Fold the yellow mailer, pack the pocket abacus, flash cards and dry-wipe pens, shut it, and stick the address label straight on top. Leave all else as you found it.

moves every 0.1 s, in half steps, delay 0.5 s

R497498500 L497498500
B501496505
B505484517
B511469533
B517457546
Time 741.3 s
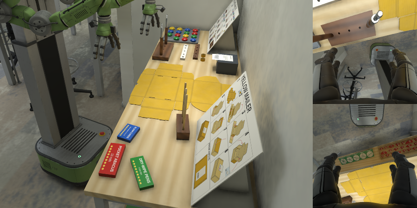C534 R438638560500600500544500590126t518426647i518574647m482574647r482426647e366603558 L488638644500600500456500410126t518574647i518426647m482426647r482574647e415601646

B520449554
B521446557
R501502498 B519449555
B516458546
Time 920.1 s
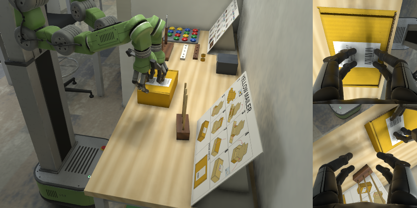C534 R491638486513597522560475576057t519464647i518536647m482537647r482464647e413598498 L496659532500600500402500521041t519529646i518472647m482472647r482529647e436613578

L498516503
L498506503
L498496503
L500486503
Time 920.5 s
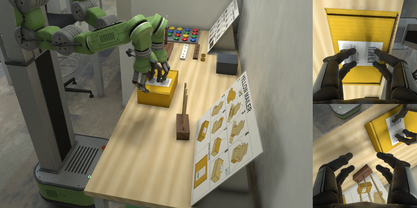C534 R492638486513597522560475576057t519464647i518536647m482537647r482464647e413598498 L501658531500600500402500521041t519529646i518471647m482471646r482529647e440611576

L516484499
L529492495
L522508497
L507520500
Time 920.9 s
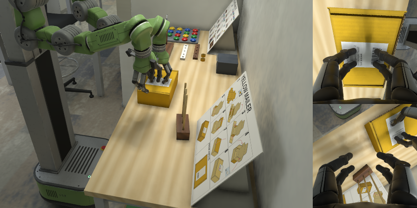C534 R491638486513597522560475576057t519464647i518536647m482537647r482464647e413598498 L501659531500600500402500521041t519529646i518472646m482471646r482529647e440611576

L499516502
hold
hold
hold
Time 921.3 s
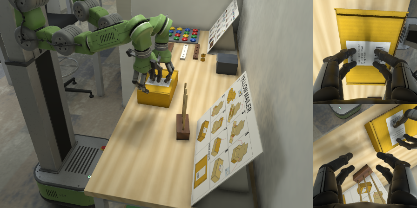C534 R492638486513597522560475576057t519464647i518536647m482537647r482464647e413598498 L505657531500600500402500521041t519529646i518471647m482471646r482529647e444608575

L496464509t500503500i500494501m500496501r500503500
L494426521499500502500t500505500i500491501m500492501r500506500
L494418554494500498500i500494500m500494500r500505500
L490444588489498494500m500497500
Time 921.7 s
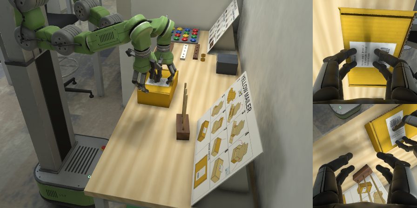C534 R491638486513597522560475576057t519464647i518536647m482537647r482464647e413598498 L506659530501600500402501521040t519529646i518472646m482472646r482529647e444609575

L489460610486498495500
L491468614488500496500
Re503502500 L492472615488500496500e464496563
L492474612489498494500i500501500
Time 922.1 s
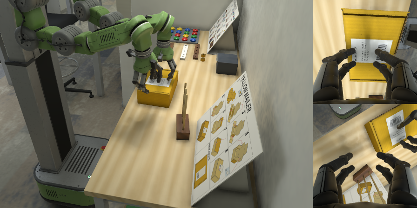C534 R492639485513597522560475576057t519464647i518536647m482537647r482464647e413598498 L506648535501600498402502521051t519533646i518466647m482466647r482533647e442606578

L492472612489498494500
L491474611489500494500
L491472611488500493500
L490474606489498494500
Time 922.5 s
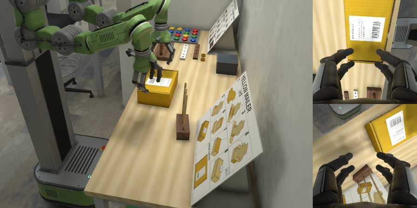C534 R491638486513597522560475576057t519464647i518536647m482537647r482464647e413599498 L504642555506599490402508520052t519534646i518465647m482465647r482534647e434608592

L493482568494498498500
L498492526
L499498502
hold
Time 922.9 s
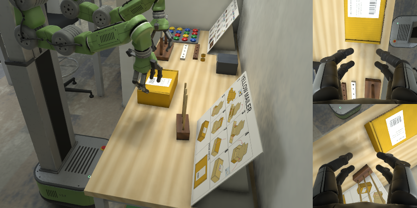C534 R492638486513597522560475576057t519464647i518536647m482537647r482464647e413599498 L503635580511597479403515518052t519534646i518466647m482465647r482534647e427607603

hold
hold
L496498502
L496498502
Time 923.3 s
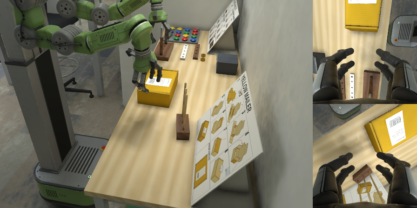C534 R492638486513597522560475576057t519464647i518536647m482537647r482464647e413599498 L503633589512596476403516516052t519534646i518466647m482465647r482534647e426606606

hold
hold
hold
hold
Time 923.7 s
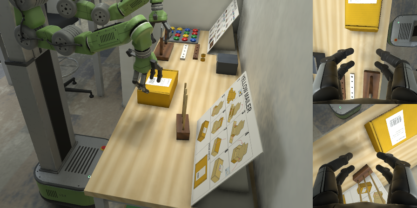C534 R492638486513597522560475576057t519464647i518536647m482537647r482464647e413599498 L503633589512596477403516516052t519534646i518466647m482465647r482534647e425606606

hold
hold
hold
hold
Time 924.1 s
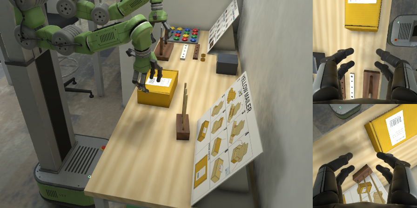C534 R492638486513597522560475576057t519464647i518536647m482537647r482464647e413599498 L503633589512596477403516516052t519534646i518466647m482465647r482534647e425606606

hold
hold
hold
hold
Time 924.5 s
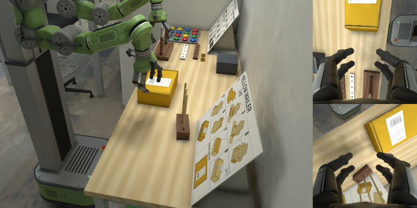C534 R492638486513597522560475576057t519464647i518536647m482537647r482464647e413599498 L503633589512596477403516516052t519534646i518466647m482465647r482534647e425606606

done
